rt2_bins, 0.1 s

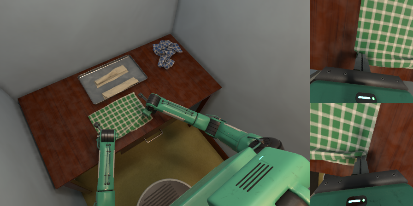R 636 -169 847, 18 0 -98, 40 -92 7, 2. L 619 140 844, 28 -1 -96, -2 -100 0, 2. Base. Camera 204 204 1996, 35 -35 -87, -58 -81 9

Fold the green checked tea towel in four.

0 128 128 126 127 131 136 247 128 128 126 128 130 128 248 128 128 128
